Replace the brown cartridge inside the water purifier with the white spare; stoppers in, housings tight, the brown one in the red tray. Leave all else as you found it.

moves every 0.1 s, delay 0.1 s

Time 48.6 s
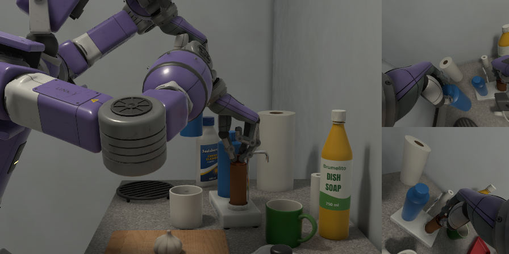C509 R522553488501600501597499522000t515538624i525555626m505552624r490541558e477528412 L498512526500600501412500452024t515474624i524434626m507435625r490457555e465473588

R500497500 Lt502482495i498512497m499506498
R500495501i496488495r500501499 Lt502479494i497514496m499508497
R500493500 Lt502478493
R500492500
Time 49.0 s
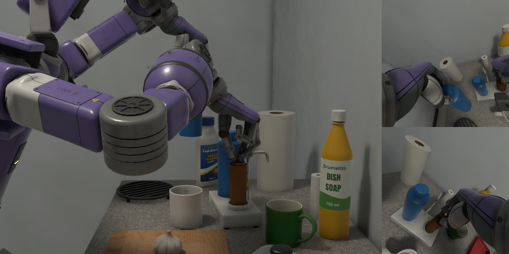C509 R522552488500600500597500523001t515538624i524555626m505552624r490542557e477527413 L498512526500600501412500452024t515474624i524434626m506435625r490457555e465473588

R500491500i497487495r500501499
R500493500
R500496500
hold
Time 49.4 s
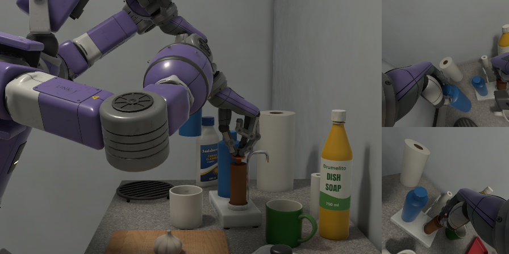C509 R522550488501600500597499523000t515538624i524555626m505552624r490543556e478526413 L498512526500600501412500452024t515473624i524434626m506435625r490457555e465473588

hold
hold
Lt503479494
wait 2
R500496500500503500500 Lt503480494i498513496m500507497
R502491500500506500500e504492504 Lt503481495
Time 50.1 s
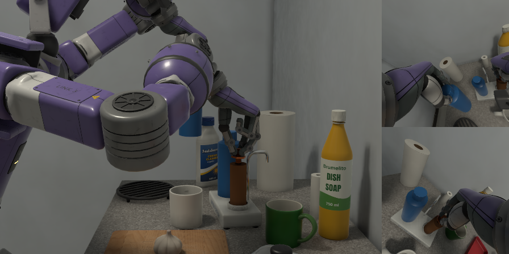C509 R522549488500600500598500521000t515538624i524555626m505552624r490543556e478526413 L498512526500600501412500452024t515474624i524434626m506435625r490457555e465473588

R508488502500510500500
R517489503500515500500 Lt502481494
R529495505500520500500
R539500507500524500500
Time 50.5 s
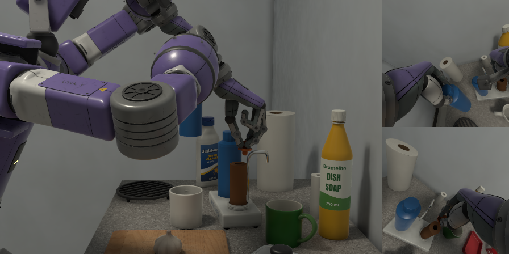C509 R532545489500600501600500496000t515538624i524555626m505552624r490543556e482522420 L498512526500600501412500452024t515474624i524434626m506435625r490457555e465473588

R546506509500525500500 Lt503479494
R550510509499525499500e515495542 Lt503478493i498514495m500507497
R552512509499525499500e514492547 Lt503477493m500508497
R551512509500525499500i496486494m501495498
